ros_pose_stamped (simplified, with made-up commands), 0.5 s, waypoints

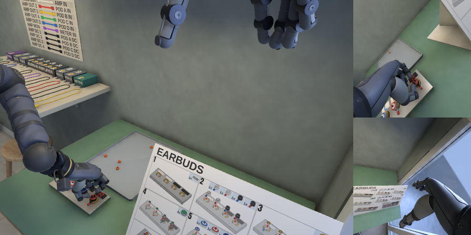R 480 -100 582, 0 0 -100, 100 0 0, 96, tips 15 -12 123, 21 106 124, 4 106 125, -13 107 122, -28 104 102. L 319 253 37, 0 0 -100, -94 -34 0, 7, tips 18 -31 106, 18 -63 107, 7 -43 74, -10 -41 65, -21 -39 59. Base. Camera 350 -301 618, 35 80 -49, 93 -37 6
right_pose: {position: {x: 0.4799, y: -0.1000, z: 0.5821}, orientation: {x: -0.707, y: -0.707, z: 0.000, w: 0.000}}
right_gripper: {position: 0.0960}
right_thumb: {thumb_x: 0.0149, thumb_y: -0.0120, thumb_z: 0.1231}
right_index: {index_x: 0.0211, index_y: 0.1056, index_z: 0.1242}
right_middle: {middle_x: 0.0040, middle_y: 0.1063, middle_z: 0.1253}
right_ring: {ring_x: -0.0125, ring_y: 0.1067, ring_z: 0.1216}
right_little: {little_x: -0.0282, little_y: 0.1044, little_z: 0.1022}
left_pose: {position: {x: 0.3186, y: 0.2530, z: 0.0366}, orientation: {x: 0.819, y: -0.574, z: 0.000, w: 0.002}}
left_gripper: {position: 0.0074}
left_thumb: {thumb_x: 0.0175, thumb_y: -0.0307, thumb_z: 0.1063}
left_index: {index_x: 0.0181, index_y: -0.0630, index_z: 0.1074}
left_middle: {middle_x: 0.0066, middle_y: -0.0432, middle_z: 0.0738}
left_ring: {ring_x: -0.0101, ring_y: -0.0406, ring_z: 0.0653}
left_little: {little_x: -0.0215, little_y: -0.0391, little_z: 0.0593}
base: {forward: 0.0000, left: 0.0000, turn_left: 0.000}

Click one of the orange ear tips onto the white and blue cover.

right_pose: {position: {x: 0.4799, y: -0.1000, z: 0.5813}, orientation: {x: -0.707, y: -0.707, z: 0.000, w: 0.000}}
left_pose: {position: {x: 0.3665, y: 0.3201, z: 0.0566}, orientation: {x: 0.819, y: -0.574, z: 0.000, w: -0.002}}
left_gripper: {position: 0.0036}
left_thumb: {thumb_x: 0.0170, thumb_y: -0.0317, thumb_z: 0.1066}
left_index: {index_x: 0.0181, index_y: -0.0627, index_z: 0.1072}
left_middle: {middle_x: 0.0065, middle_y: -0.0432, middle_z: 0.0748}
left_ring: {ring_x: -0.0102, ring_y: -0.0407, ring_z: 0.0657}
left_little: {little_x: -0.0212, little_y: -0.0392, little_z: 0.0596}
base: {forward: 0.0002, left: 0.0001, turn_left: -0.001}
